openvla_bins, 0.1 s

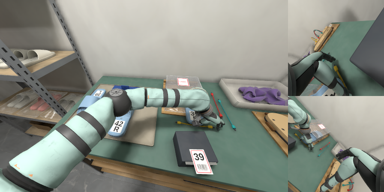R 438 68 140, 4 74 67, 19 -66 73, 81, tips 13 -10 103, 18 89 104, 3 90 105. L 300 148 463, 6 69 73, -98 -9 16, 81, tips 13 16 100, 17 -91 103, 3 -95 102. Base. Head 11 30. Camera 1299, -4 -74 -67

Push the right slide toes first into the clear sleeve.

128 128 128 128 128 128 255 128 128 128 128 128 128 128 128 128 131 124 132 134 129 127 255 128 128 128 128 128 128 128 128 128 128 128 128 128 128
